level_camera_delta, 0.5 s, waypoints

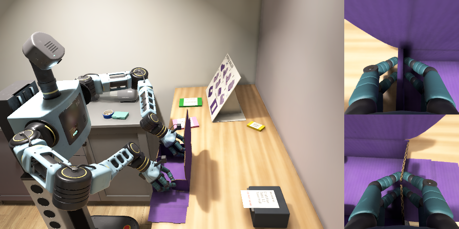R -78 763 740, 63 78 -3, -5 0 -100, 0, tips 19 -5 130, 19 7 130, -19 6 130, -19 -6 130. L -9 759 949, 66 75 -7, -10 1 -99, 9, tips 19 12 132, 19 -14 132, -19 -13 132, -19 16 131. Base. Camera 1643, -5 51 86, 100 9 0

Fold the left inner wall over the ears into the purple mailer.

R501507501500499499500t499523485i501464473m501466474r501534475 L501501500500500500491t500487494i500517492m500518492r500482492
